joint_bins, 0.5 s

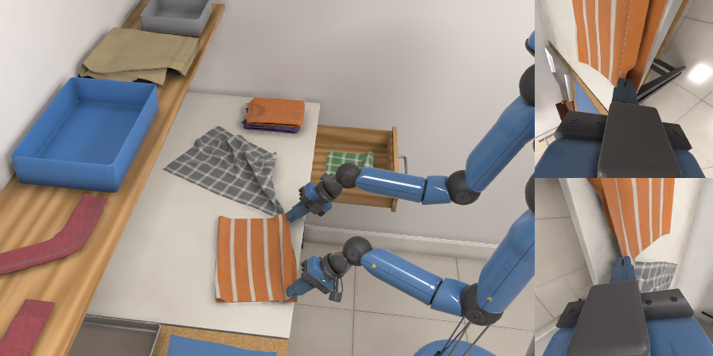R joints -2 14 79 14 -49 -109, 674 -157 787, 68 20 -70, 67 19 71, 2. L joints -18 4 91 -26 -58 -51, 598 134 783, 68 17 -71, -69 -17 -70, 2. Torso joints 646. Base. Camera 368 1289 2083, 20 -76 -62, -96 -27 2

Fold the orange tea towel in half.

129 128 128 130 128 127 43 127 128 128 127 128 130 43 128 128 128 128
